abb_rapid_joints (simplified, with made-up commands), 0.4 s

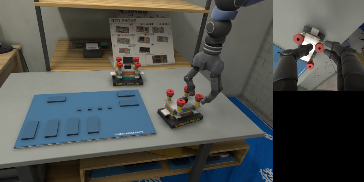R joints 126 56 -130 137 -71 7 -25, 530 -320 121, 0 0 -100, -98 -17 0, 35, tips 0 -29 177, 15 28 178, -15 28 179. Torso joints 634. Base. Camera 170 296 522, 66 -54 -52, -60 -80 7
MoveAbsJ [126.1,55.8,-129.5,136.7,-70.6,6.7,-24.7], v10, fine, tool0;
g_MoveTo 34.7;
Set_thumb [0.0,-29.0,176.6];
Set_index [15.2,28.4,178.2];
Set_middle [-15.2,28.0,178.6];
Set_torso [633.8];
Set_base [0.0,0.0,0.0];

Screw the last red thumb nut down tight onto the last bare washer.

MoveAbsJ [126.6,55.5,-130.2,136.9,-69.9,6.8,-70.5], v10, fine, tool0;
g_MoveTo 35.3;
Set_thumb [0.0,-29.1,176.5];
Set_index [15.2,28.7,178.2];
Set_middle [-15.2,28.1,178.5];
